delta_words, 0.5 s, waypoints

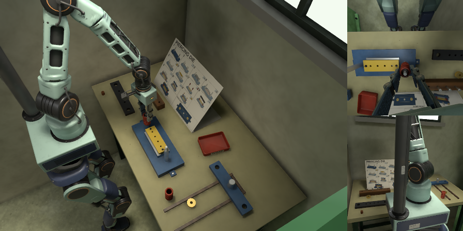R -107 959 721, 0 100 -1, -68 0 73, 33. Base. Camera 1099, 1 80 60, 100 -2 0

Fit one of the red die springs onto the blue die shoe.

R down 39 tipaway 0 close 32
